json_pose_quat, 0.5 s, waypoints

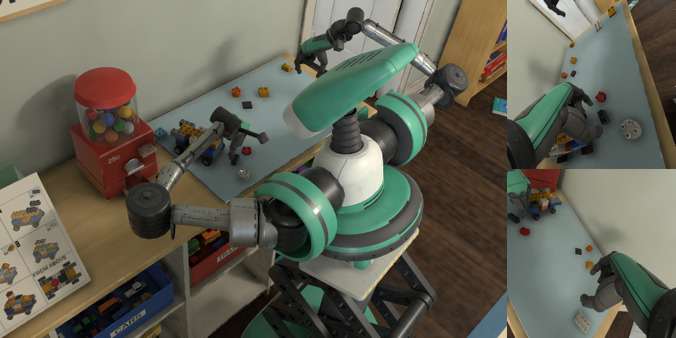R 430 -340 177, -2 -1 -100, 93 38 -2, 28, tips 15 17 124, 15 77 125, 6 43 74, -10 41 66, -21 39 60. L 437 -19 61, 10 4 -99, -34 94 0, 29, tips 15 -16 124, 15 -77 125, 7 -43 75, -10 -40 66, -21 -39 59. Base. Camera -280 829 1140, 42 -55 -72, -75 -66 6
{"right": {"position": [0.430, -0.340, 0.177], "rotation": [0.004, -0.559, -0.829, 0.009], "gripper": 0.028, "thumb": [0.015, 0.017, 0.124], "index": [0.015, 0.077, 0.125], "middle": [0.006, 0.043, 0.074], "ring": [-0.010, 0.041, 0.066], "little": [-0.021, 0.039, 0.060]}, "left": {"position": [0.437, -0.019, 0.061], "rotation": [0.054, -0.173, 0.983, 0.009], "gripper": 0.029, "thumb": [0.015, -0.016, 0.124], "index": [0.015, -0.077, 0.125], "middle": [0.007, -0.043, 0.075], "ring": [-0.010, -0.040, 0.066], "little": [-0.021, -0.039, 0.059]}, "base": [0.000, 0.000, 0.000]}

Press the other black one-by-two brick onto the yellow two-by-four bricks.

{"left": {"position": [0.437, -0.018, 0.039], "rotation": [0.054, -0.174, 0.983, 0.009], "gripper": 0.023, "thumb": [0.014, -0.021, 0.124], "index": [0.015, -0.072, 0.125], "ring": [-0.010, -0.041, 0.066]}}
